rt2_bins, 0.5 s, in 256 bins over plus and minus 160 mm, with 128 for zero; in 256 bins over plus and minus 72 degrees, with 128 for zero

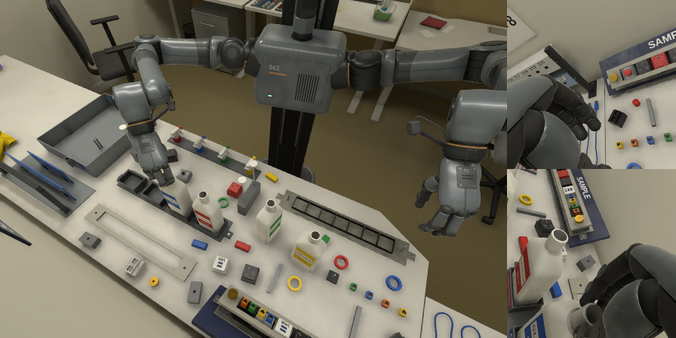R 549 -277 221, -1 1 -100, 81 59 -1, 18, tips 17 29 123, 25 63 125, 6 63 124, -13 42 56. L 548 357 312, 0 0 -100, -98 -19 0, 38, tips 17 -19 124, 26 -74 125, 6 -74 124, -13 -40 66. Base. Camera 883 72 794, -58 -17 -79, -27 96 0

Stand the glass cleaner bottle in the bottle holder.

0 128 128 109 128 128 128 249 128 128 128 128 128 128 128 128 128 128 128 128 128 128 128 128 128 128 154 128 128 128 128 128 128 128 128 128 128 128 128 128 128 128
